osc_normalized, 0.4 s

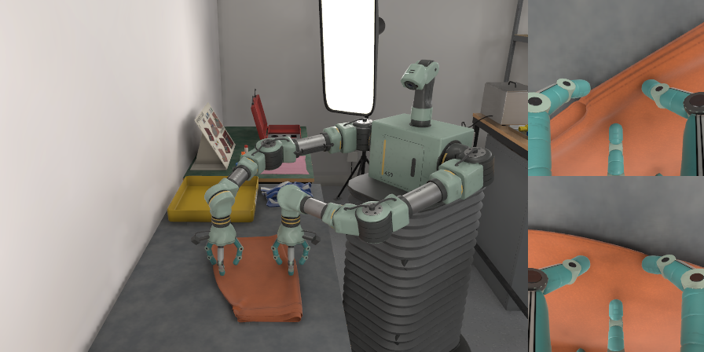R 643 -248 733, 0 1 -100, -61 -79 0, 66, tips 0 -41 147, 35 21 146, -35 20 147. L 465 -120 731, 0 0 -100, 61 79 0, 66, tips 0 41 147, 35 -20 146, -35 -21 147. Base. Camera 1258 878 1542, -53 -76 -37, -82 58 -2

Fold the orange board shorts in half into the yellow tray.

[0.005, 0.000, -0.055, -0.008, -0.012, 0.014, 0.07, 0.000, 0.000, 0.000, 0.000, 0.000, 0.000, 0.000, 0.000, 0.000, -0.004, -0.001, -0.057, 0.000, 0.000, 0.000, 0.07, 0.000, 0.000, 0.000, 0.000, 0.000, 0.000, 0.000, 0.000, 0.000, 0.000, 0.000, 0.000]
